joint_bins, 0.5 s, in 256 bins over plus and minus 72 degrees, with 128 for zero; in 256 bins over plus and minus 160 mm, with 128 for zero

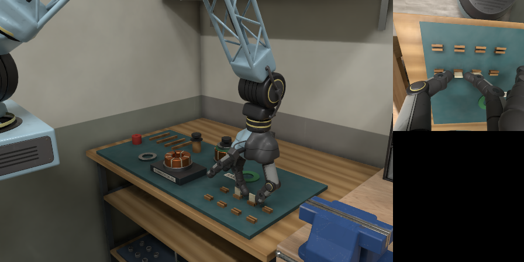R joints 51 47 29 112 -35 32 -92, 596 -268 50, -1 6 -100, -6 100 6, 25, tips 0 -25 176, 30 125 157, 0 23 178, -30 124 157. Torso joints 588. Camera -25 -826 497, 59 74 -32, 78 -63 -3

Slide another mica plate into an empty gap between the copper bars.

128 128 128 128 128 128 128 3 128 132 128 128 127 129 128 124 128 128 127 129 128
